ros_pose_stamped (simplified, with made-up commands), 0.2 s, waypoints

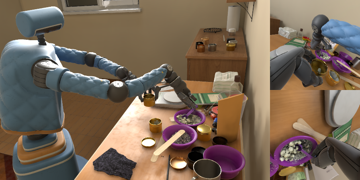R 739 -495 84, 13 -92 -37, 55 38 -75, 0, tips 17 40 123, 24 53 124, 6 53 124, -14 42 56. L 580 -332 105, -19 -81 -55, -97 23 0, 53, tips 16 -10 124, 27 -80 124, 6 -78 124, -14 -43 57. Camera 119 -1286 667, 34 84 -43, 91 -41 -9
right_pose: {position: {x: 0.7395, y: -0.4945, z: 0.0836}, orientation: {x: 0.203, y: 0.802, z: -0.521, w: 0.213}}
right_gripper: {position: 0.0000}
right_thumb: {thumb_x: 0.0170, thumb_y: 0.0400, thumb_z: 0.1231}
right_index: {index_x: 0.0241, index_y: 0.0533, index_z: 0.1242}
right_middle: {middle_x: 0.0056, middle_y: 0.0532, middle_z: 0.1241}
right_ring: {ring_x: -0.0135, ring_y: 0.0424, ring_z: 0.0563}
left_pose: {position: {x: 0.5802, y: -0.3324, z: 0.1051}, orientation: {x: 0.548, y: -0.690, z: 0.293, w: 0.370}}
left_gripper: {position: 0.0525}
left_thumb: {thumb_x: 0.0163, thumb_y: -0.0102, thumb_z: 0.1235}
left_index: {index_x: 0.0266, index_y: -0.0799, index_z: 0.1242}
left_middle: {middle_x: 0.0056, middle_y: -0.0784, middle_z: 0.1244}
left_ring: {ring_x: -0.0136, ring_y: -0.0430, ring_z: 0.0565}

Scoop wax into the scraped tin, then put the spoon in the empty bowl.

right_pose: {position: {x: 0.7421, y: -0.4907, z: 0.0849}, orientation: {x: 0.118, y: 0.792, z: -0.583, w: 0.138}}
right_thumb: {thumb_x: 0.0197, thumb_y: 0.0570, thumb_z: 0.1162}
right_index: {index_x: 0.0231, index_y: 0.0429, index_z: 0.1203}
right_middle: {middle_x: 0.0056, middle_y: 0.0467, middle_z: 0.1209}
right_ring: {ring_x: -0.0134, ring_y: 0.0424, ring_z: 0.0562}
left_pose: {position: {x: 0.5801, y: -0.3324, z: 0.1050}, orientation: {x: 0.548, y: -0.690, z: 0.293, w: 0.370}}
left_gripper: {position: 0.0377}
left_thumb: {thumb_x: 0.0177, thumb_y: -0.0240, thumb_z: 0.1226}
left_index: {index_x: 0.0257, index_y: -0.0725, index_z: 0.1234}
left_middle: {middle_x: 0.0056, middle_y: -0.0725, middle_z: 0.1230}
left_ring: {ring_x: -0.0134, ring_y: -0.0422, ring_z: 0.0565}
